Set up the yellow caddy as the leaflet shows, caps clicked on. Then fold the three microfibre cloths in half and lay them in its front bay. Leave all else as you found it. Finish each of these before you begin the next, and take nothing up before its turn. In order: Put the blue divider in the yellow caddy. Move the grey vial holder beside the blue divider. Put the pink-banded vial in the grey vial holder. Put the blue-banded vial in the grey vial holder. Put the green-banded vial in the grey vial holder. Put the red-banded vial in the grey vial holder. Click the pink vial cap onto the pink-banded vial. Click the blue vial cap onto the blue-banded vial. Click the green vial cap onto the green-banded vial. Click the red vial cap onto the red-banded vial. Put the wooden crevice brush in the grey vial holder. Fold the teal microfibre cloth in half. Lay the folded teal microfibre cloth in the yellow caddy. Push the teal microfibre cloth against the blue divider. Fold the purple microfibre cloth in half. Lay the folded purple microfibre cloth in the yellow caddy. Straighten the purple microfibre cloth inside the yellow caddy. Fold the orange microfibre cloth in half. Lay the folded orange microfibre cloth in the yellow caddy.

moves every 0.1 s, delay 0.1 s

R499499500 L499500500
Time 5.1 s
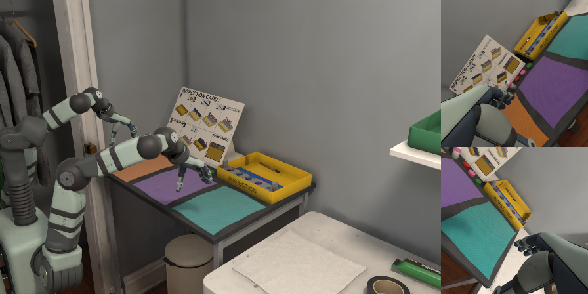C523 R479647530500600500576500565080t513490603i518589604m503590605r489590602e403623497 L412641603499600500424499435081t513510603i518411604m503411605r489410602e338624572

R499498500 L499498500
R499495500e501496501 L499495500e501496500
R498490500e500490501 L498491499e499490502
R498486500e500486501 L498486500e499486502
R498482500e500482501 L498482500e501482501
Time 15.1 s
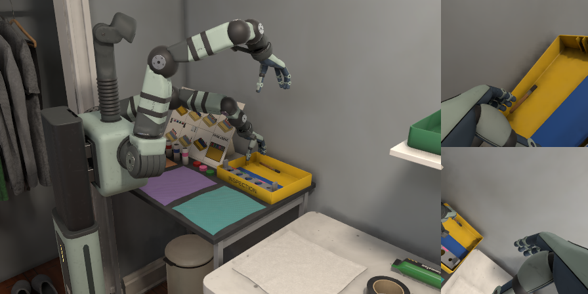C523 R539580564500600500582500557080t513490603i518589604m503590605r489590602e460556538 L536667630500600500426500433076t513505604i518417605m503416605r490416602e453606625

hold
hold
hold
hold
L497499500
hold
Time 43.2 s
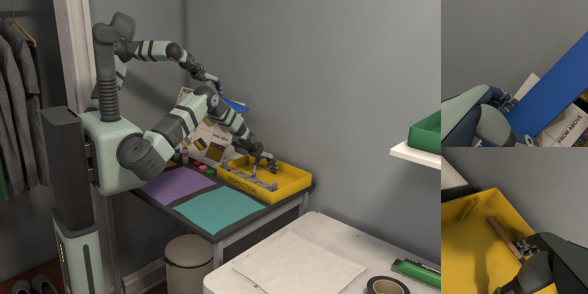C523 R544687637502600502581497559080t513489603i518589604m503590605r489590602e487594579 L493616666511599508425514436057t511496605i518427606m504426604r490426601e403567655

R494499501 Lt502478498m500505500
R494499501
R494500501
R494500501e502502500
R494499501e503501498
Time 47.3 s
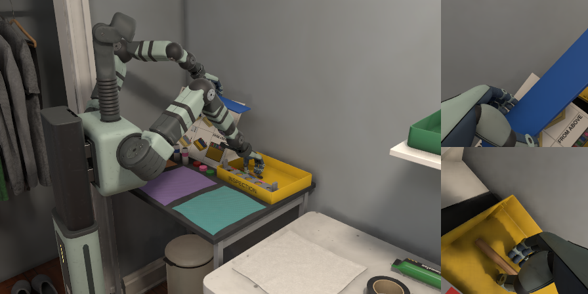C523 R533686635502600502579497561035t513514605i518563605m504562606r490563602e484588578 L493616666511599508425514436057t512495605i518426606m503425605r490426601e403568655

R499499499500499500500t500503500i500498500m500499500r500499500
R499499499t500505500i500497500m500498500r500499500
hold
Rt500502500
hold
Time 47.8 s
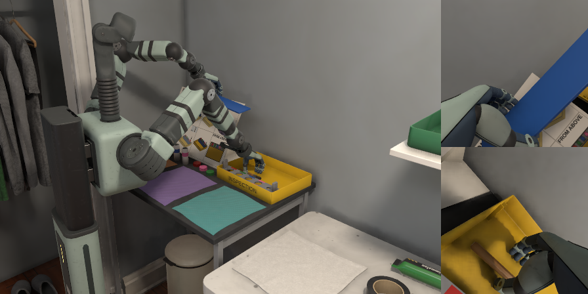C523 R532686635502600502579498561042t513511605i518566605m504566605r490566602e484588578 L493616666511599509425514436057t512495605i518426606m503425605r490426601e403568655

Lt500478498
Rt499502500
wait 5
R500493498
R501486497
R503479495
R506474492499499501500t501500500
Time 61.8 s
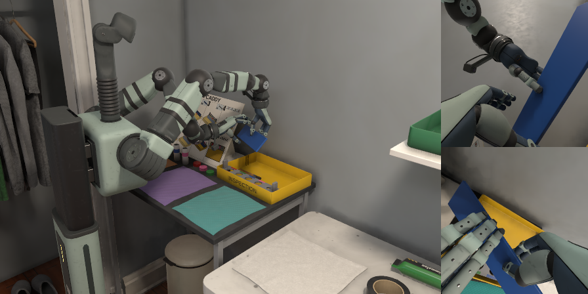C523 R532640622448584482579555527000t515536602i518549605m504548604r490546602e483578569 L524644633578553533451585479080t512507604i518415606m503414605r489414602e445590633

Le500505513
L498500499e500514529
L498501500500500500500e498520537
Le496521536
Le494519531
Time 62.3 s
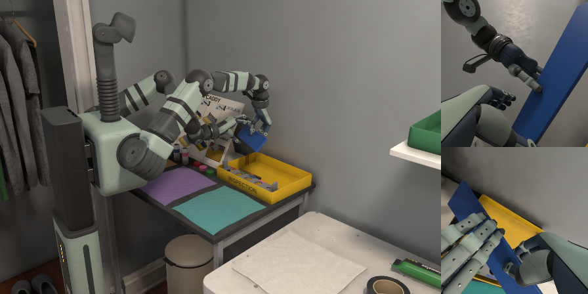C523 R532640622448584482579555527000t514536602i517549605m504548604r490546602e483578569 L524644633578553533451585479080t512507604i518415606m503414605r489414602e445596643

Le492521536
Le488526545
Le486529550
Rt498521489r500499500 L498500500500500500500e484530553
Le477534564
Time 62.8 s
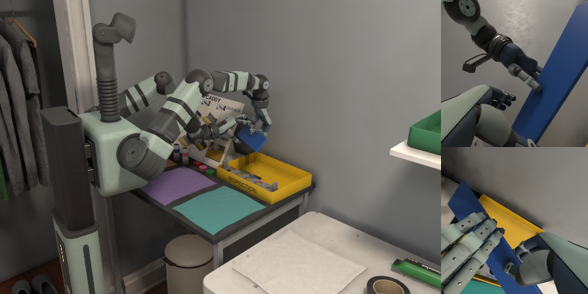C523 R532640622449584482579555527000t514536602i517549605m504548604r490546602e483578569 L524644633578553533451585479080t512507604i518415606m503414605r489414602e444597645

Le479522545
Le488503517
Le493496507
L498499496
L497498497
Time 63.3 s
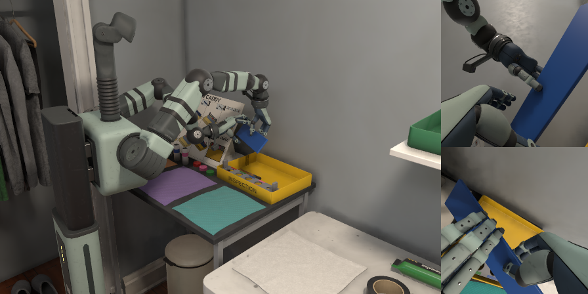C523 R531640622449584482579555527000t514536603i517549605m504548604r490547602e483578569 L524644634578553533451585479080t512507604i518415606m503414605r489414602e437607664

L494497499
L492496499
L490495498
L488494498
L487493497
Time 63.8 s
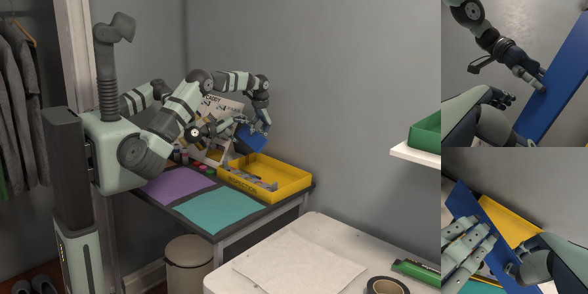C523 R532640622448584482579555527000t514536603i517549605m504548604r490547602e483578569 L521642633578553533451585479080t512507604i518415606m503414605r489414602e435609667

L487493497
L488493498
L489494498
L490495498
L493495498
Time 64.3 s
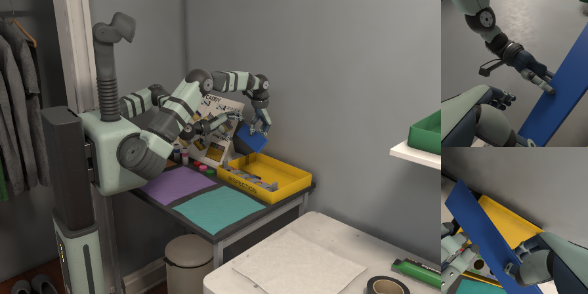C523 R532640622448584482579555527000t514536603i517549605m504548604r490547602e483578569 L515639632578553533451585479080t512507604i518415606m503414605r489414602e431616672

L495496498e496497503
Le497495502
hold
hold
hold
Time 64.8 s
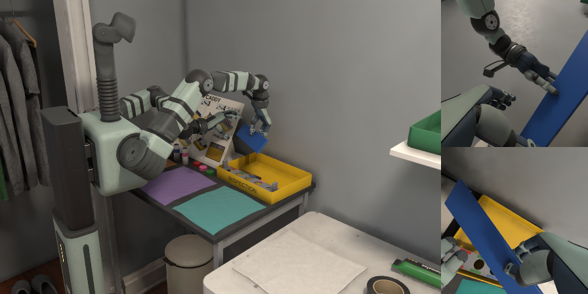C523 R532640622448584482579555527000t514536603i517549605m504548604r490547602e483578569 L513638632578553533451585479080t512507604i518415606m503414605r489414602e430618674

hold
L499499498
L500499497
hold
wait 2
R501500499500500499500t498521489i499481491 L498498500
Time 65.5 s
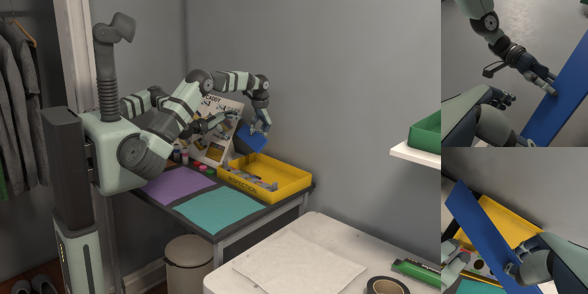C523 R532640622449584482579555527000t514536603i517549605m504548604r490547602e483578569 L513638631578553533451585479080t512507604i518415606m503414605r489414602e430618674

R503501499501499498500 L497497501
R505503498502497496500 L496496502
R507504497503496495500i497484491m500494497r500497499 L496495502
R509504497503496494500 L495494502500499500500
R511505497503496494500t499523488i496486493 L495494503
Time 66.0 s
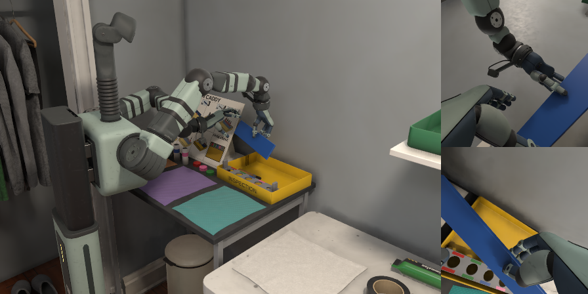C523 R535642621455587483581549532000t513534603i521546604m503548604r489548603e483578569 L512636633578553533451585479080t512507604i518415606m503414605r489414602e429618675

R511506497503496493500 L495494504501499499500
R511506497504496493500r501495498 L494493504501499499500
R511506497504495493500t503523488i502484492 L494493503
R511506497504495493500 L494493504500499500500
R511506497504496493500 L495493504500499499500
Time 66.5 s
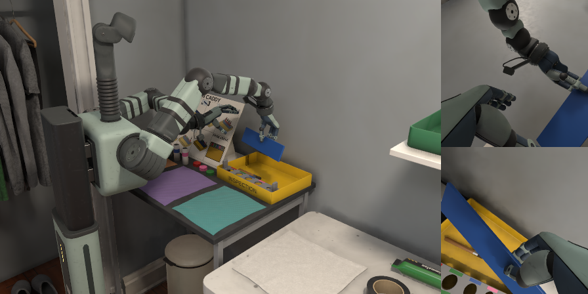C523 R542646621467593485583536542000t510534603i517547604m503547604r489547602e483577567 L510633635578552535452585479080t512507604i518415606m503414605r489414602e426621677

R510505497503496494500 L495493504500499499500
R510505497503495494500t503524488i496486494r500496499 L494493503
R511506497504495493500 L494494503500499500500
R511506497504495493500 L495494504
R511506497503496493500t505524488i499485492 L495493504501499499500
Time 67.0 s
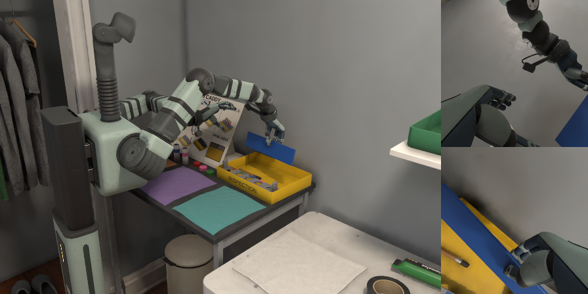C523 R549650620480597490583522551001t510534603i517547604m503547604r489547603e484577566 L507630638578552536453586478080t512507604i518415606m503414605r489414602e423624679

R511506497503496493500 L494493503501499499500
R510506497504495493500 L494493503
R509505497504496494500t504525487m500495498r501495498 L495494503500499500500
R508504497503497495500 L496494503
R506503498502497496500 L497496502500499499500
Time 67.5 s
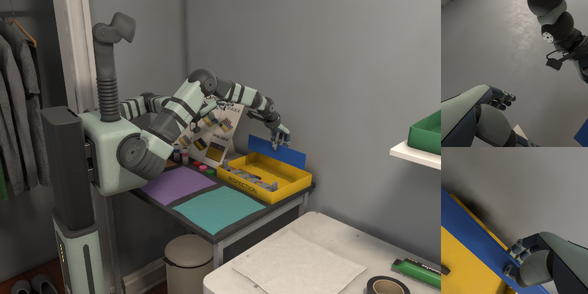C523 R555653619493600495580509559000t512533603i523544603m503547604r489548603e486577564 L505627640577551538454586478080t512507604i518415606m503414605r489414602e421626681

R504502498501498497500 L497496500
hold
Rt505526487i494486493m501495498r501494497
hold
hold
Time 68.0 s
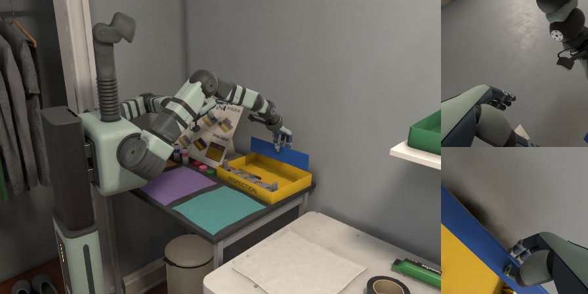C523 R557655619496600496579505561001t512533603i519546604m503547604r490547603e487578564 L505626641578550539455587478080t512507604i518415606m503414605r489414602e420627682

Ri500485492r500498499
hold
R500499500
hold
hold
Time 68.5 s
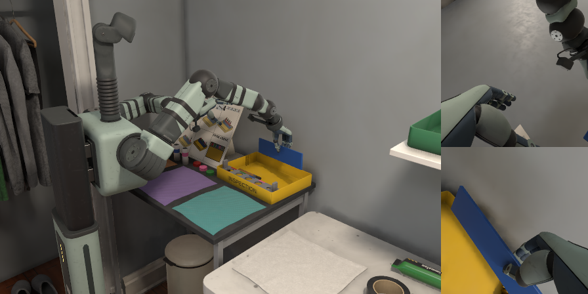C523 R558655619496600496579505561000t512534603i514548604m504547604r490545601e487578564 L505626641578550539455587478080t512507604i518415606m503414605r489414602e420627681

R499498499
hold
hold
L500499499
Rt506524487m500496498r500500501 L503498497501502501500
L507496494501503501500
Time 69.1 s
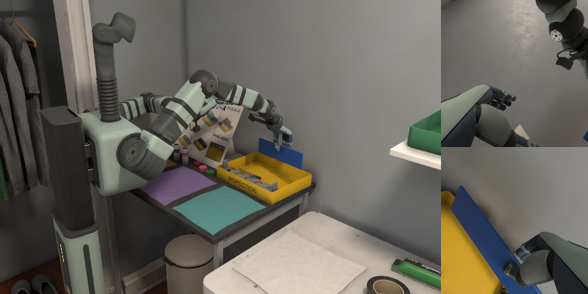C523 R558654619496600496579505561000t512534603i514548604m504547604r490545602e487578564 L505626641578550538455587478080t512507604i518415606m503414605r489414602e420627681

L511495492502504501500
Rt505524487r500495498 L515494490502506502500
L517493490502507503500
Rt504523487i503483492r500498499 L519492491503506504500e508466488
Rr500501500 L519490493503505505500e508460484
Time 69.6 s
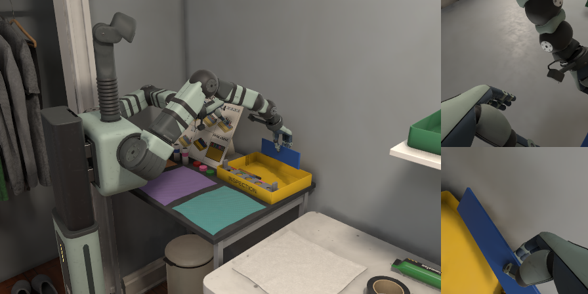C523 R558654619496600496579505561000t513535603i514548604m503547604r489543601e487578564 L513624637579552532450585486080t512507604i518415606m503414605r489414602e422618679

L519489497503503507500e505458482
L518487503502501508500e502456480
Ri503482492r501497499 L515483510501498508500e498454477
L511478518501494507500e494454474
L505471525500490506500e491455471
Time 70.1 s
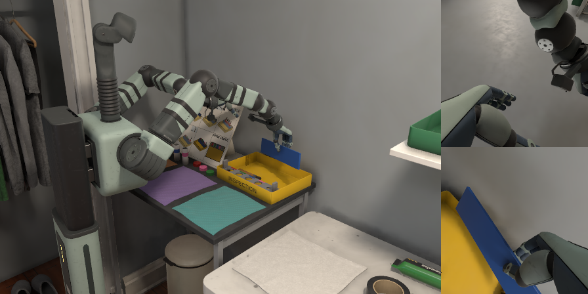C523 R558654619496600496579505561000t513535603i516549604m503547604r490544602e487578564 L524617639572561533439578490080t512507604i518415606m503414605r489414602e425595669

L499463530498487505500e488457469
L493455533496484502500e486459466
L485448534495481498500e484463464
Rt501523488r500498499 L477443532494479495500e482468464
L471440529492479492500e481472464
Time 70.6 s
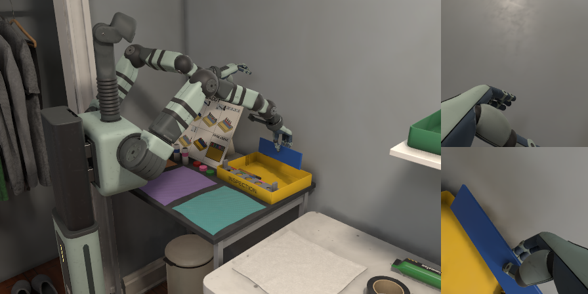C523 R558654619496600496579505561000t514535603i518549605m503547604r490544602e487578564 L520594657558566548442575468080t512507604i518415606m503414605r489414602e417572651

L467440524492480490500e481477466
L463443519493482488500e482481468
L462448514493483487500e483485471
L463454510493485487500e486489474
L468462506494488488500e488493479
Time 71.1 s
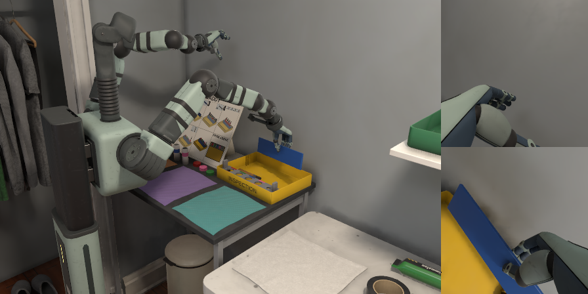C523 R558654619496600496579505561000t514535603i518548604m503547604r489545602e487578564 L502564669553562557474577441080t512507604i518415606m503414605r489414602e406559633

L474471503496492490500e491496484
L481480501497494493500e494497489
L489489500
L495496500500499499500
hold
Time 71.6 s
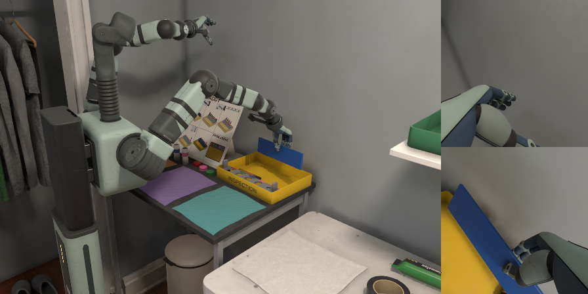C523 R558654619496600496579505561000t514535603i518548604m503547604r489545602e487578564 L492552670554559560492575434080t512507604i518415606m503414605r489414602e401556625

hold
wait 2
Rt502523488i499482491m500497499r501496498
hold
hold
R498500501501499500500
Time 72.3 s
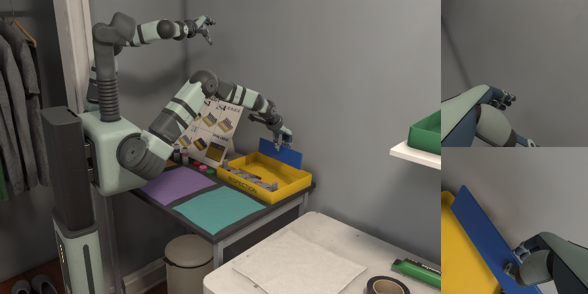C523 R558654619496600496579505561000t513535603i516548604m503547604r490544602e487578564 L492552670555558560492575434080t512507604i518415606m503414605r489414602e400556625

R498500502501498500500
R498501502502498499500
R497501503503497499500
R496502504503496499500
R496502505503495499500
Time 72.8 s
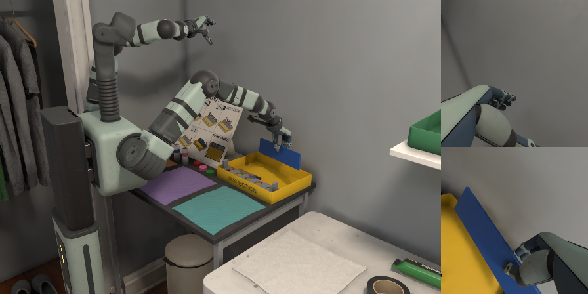C523 R557655620497600499577503563000t513535603i515548604m503547604r490543601e488578563 L492552670555558560492575434080t512507604i518415606m503414605r489414602e400556625

R497502505503495499500
R497503505503496499500
R497503505504496499500
R497503505504496499500
R497503505503495498500
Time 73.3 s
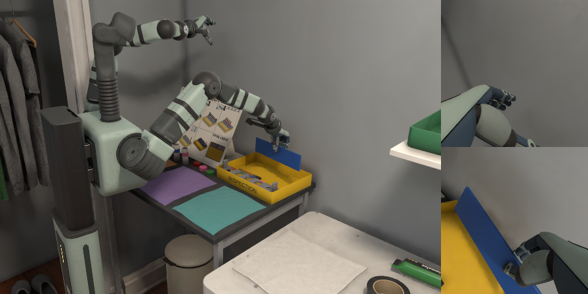C523 R556657623498600505572498570000t513535603i515548604m503547604r490543601e489579562 L492552670555558560492575434080t512507604i518415606m503414605r489414602e400556625

R496503505503495498500
R496502505503496499500t501522488i501481491r500498499
R497502506504496499500
R497502505504495499500
R497503504503495499500t501523488i498483492
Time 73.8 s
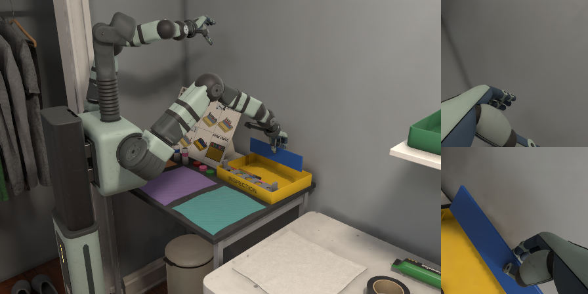C523 R555659626500599511565491575000t513535603i518548604m503547604r490544602e492580561 L492552670555558560492575434080t512507604i518415606m503414605r489414602e400556625

R497505504502497499500
R497506503502498499500
R498507502
R499507500i496486493r501494497
R499506500
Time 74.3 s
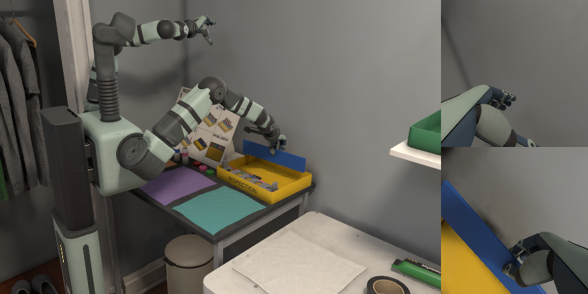C523 R554662629501599515561487578000t513534603i521546604m503547605r490546602e494582561 L492552670555558560492575434080t512507604i518415606m503414605r489414602e400556625

R499504499
hold
Rt502525487r500494497
hold
hold
Rt503525487i493486493
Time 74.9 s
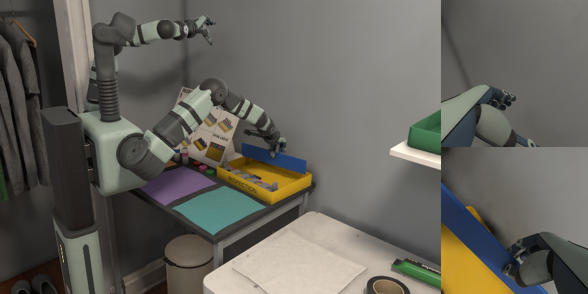C523 R554665628501599515561487578000t513533603i524545604m503547605r489547602e494583562 L492552670555558560492575434080t512507604i518415606m503414605r489414602e400556625

R498498500499501500500
R498498500499502501500
R499498501499503501500
R499498501498504501500
R499498501498504501500t504524487i501483491r501498499
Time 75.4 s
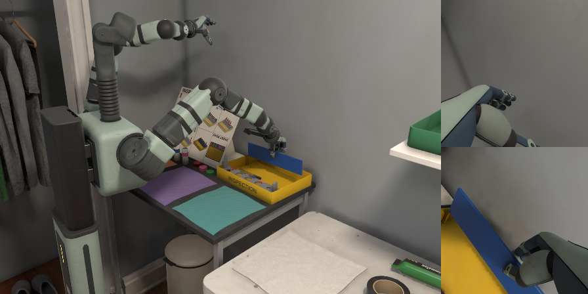C523 R554664629500599514563489577000t512534603i516548604m503547604r489544601e494583562 L492552670555558560492575434080t512507604i518415606m503414605r489414602e400556625

R499497500498504501500
R499497500498505501500
R499498500498505501500
R499500501498504501500
R499500500498504501500
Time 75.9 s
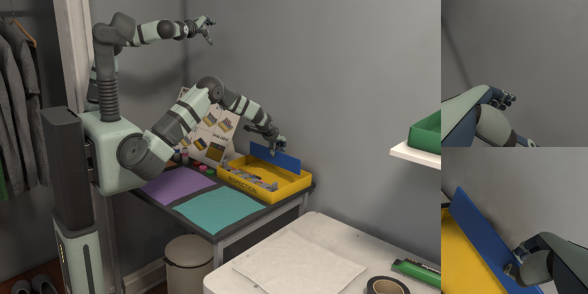C523 R554664629499600510570494571000t512534603i516548604m503547604r490544601e492583565 L492552670555558560492575434080t512507604i518415606m503414605r489414602e400556625

R500500500498505501500
R500500501498504501500
R499500501498503501500
R499500500499502500500
R499499499500502500500
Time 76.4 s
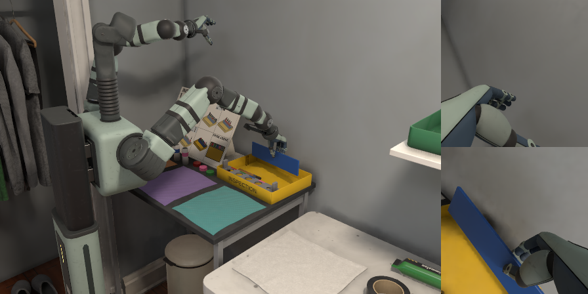C523 R554665629497600506575498566000t512534603i516548604m503547604r490544601e491584567 L492552670555558560492575434080t512507604i518415606m503414605r489414602e400556625

R498499499
Rt505524487r500498500
hold
hold
hold
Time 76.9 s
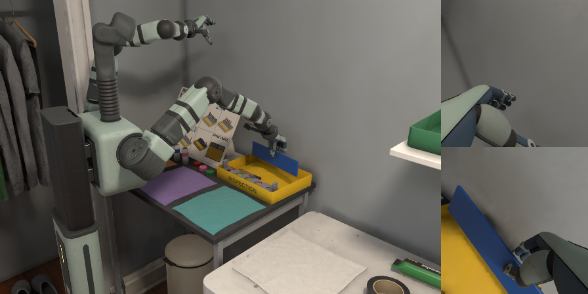C523 R554665629497600506576498565000t513534603i516548604m503547604r490545602e490584567 L492552670555558560492575434080t512507604i518415606m503414605r489414602e400556625

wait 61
R499499500501499500500
hold
R499498499502499499500
R498498499502499499500
R498498499502499500500
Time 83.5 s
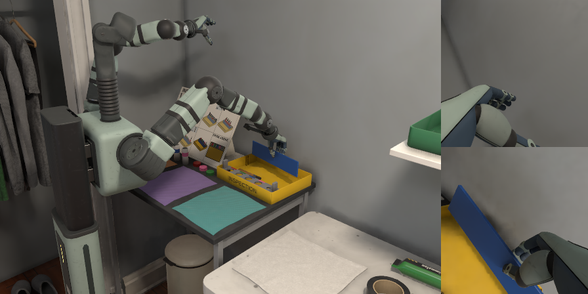C523 R554665629498600508575497566000t513534603i516548604m503547604r490545602e491583567 L492552670555558560492575434080t512507604i518415606m503414605r489414602e400556625

R499498500502499500500t505523488r500497499
R499499500502499499500
R498499500502499499500
hold
R499498499501498500500r500499499
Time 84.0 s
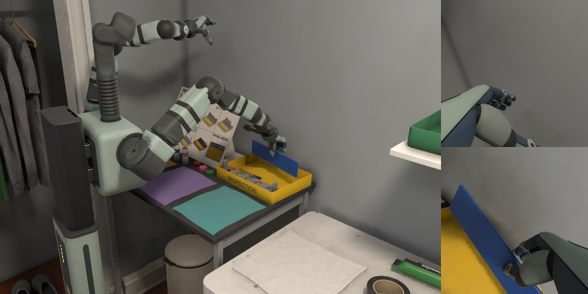C523 R554665630498599511574494567000t513534603i516548604m503547604r489544602e491583565 L492552670555558560492575434080t512507604i518415606m503414605r489414602e400556625

R499499499501498500500
R499500499501498500500
R499500500500498500500
R499499500500498500500
R498498500500498500500
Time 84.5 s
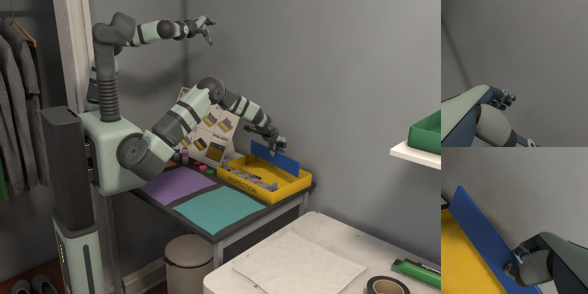C523 R554665630498599512572493569000t513534603i516548604m503547604r489544601e492583564 L492552670555558560492575434080t512507604i518415606m503414605r489414602e400556625

R498499499500498500500
R499499499500497500500
hold
R499499500500498499500
R499499500500498500500
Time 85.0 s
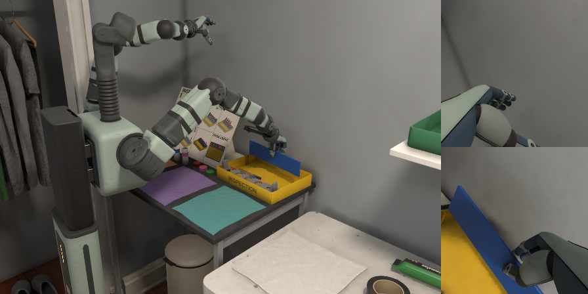C523 R554665629497599512569493572000t513534603i516548604m503547604r489544601e493584564 L492552670555558560492575434080t512507604i518415606m503414605r489414602e400556625

R499499500500498500500
R499499500500498500500
R499499499500497500500
R499499499
R499499500500498500500
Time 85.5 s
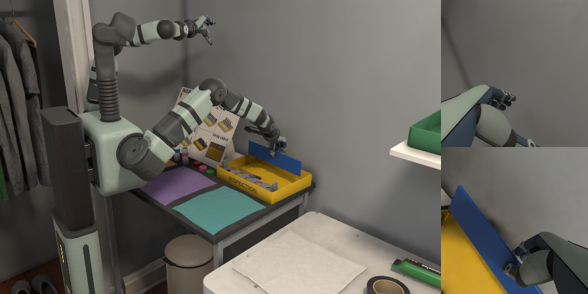C523 R554665630497599512565493575000t513534603i516548604m503547604r489544601e494584563 L492552670555558560492575434080t512507604i518415606m503414605r489414602e400556625

R498499500500498500500
R499499499500498500500
R499499499500498500500
hold
hold
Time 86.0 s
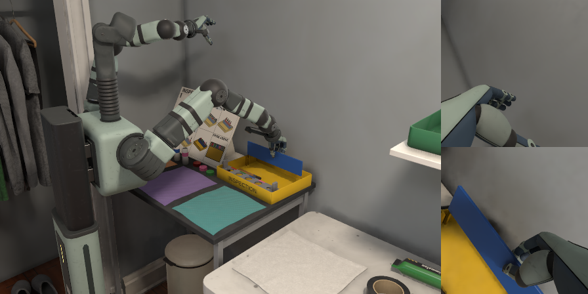C523 R554665629496599512562493578000t513534603i516548604m503547604r489544601e495585563 L492552670555558560492575434080t512507604i518415606m503414605r489414602e400556625

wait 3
R499499500501499500500
R499500500
hold
hold
R498499500t503523488
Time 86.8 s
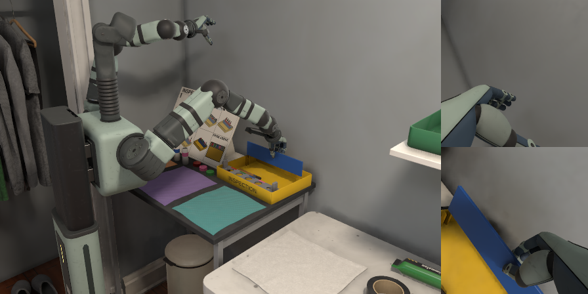C523 R554665630496599512562493578000t513534603i516548604m503547604r489544601e495585562 L492552670555558560492575434080t512507604i518415606m503414605r489414602e400556625

R498500500501499500500
hold
R499500499
R499500499
R499501499
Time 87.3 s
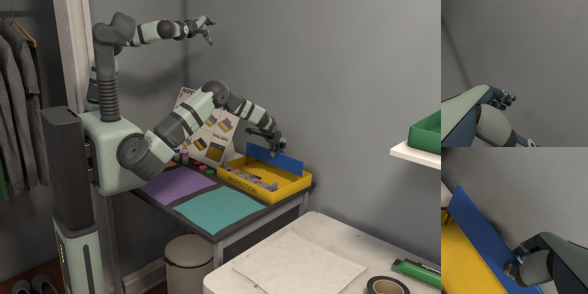C523 R554666630496599513561492579000t512534603i516548604m503547604r489545602e496585562 L492552670555558560492575434080t512507604i518415606m503414605r489414602e400556625

R499501500
R499501500
R498502500
R498502499
R498503499
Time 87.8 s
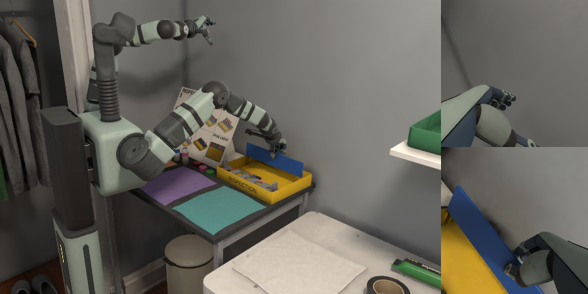C523 R554667630496599513561492579000t512534603i516548604m503547604r489545602e496586562 L492552670555558560492575434080t512507604i518415606m503414605r489414602e400556625

R499499500500500500500
hold
hold
hold
hold
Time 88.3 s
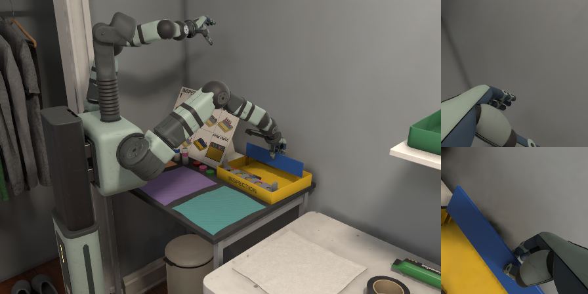C523 R554666630496599513561492579000t512534603i516548604m503547604r489545602e496586562 L492552670555558560492575434080t512507604i518415606m503414605r489414602e400556625

hold
R498499499
hold
hold
R499499499501501500500
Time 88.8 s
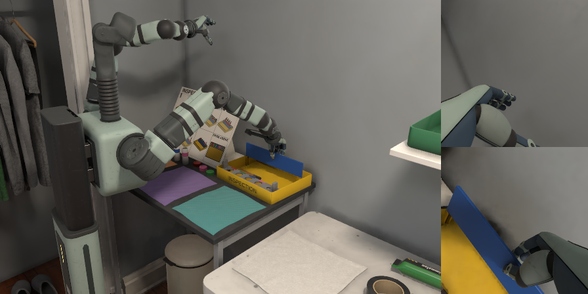C523 R554666630496599513561492579000t512534603i516548604m503547604r489545602e496586562 L492552670555558560492575434080t512507604i518415606m503414605r489414602e400556625

hold
R499498499
R499498499500501499500
R499498499
R498498499501501499500
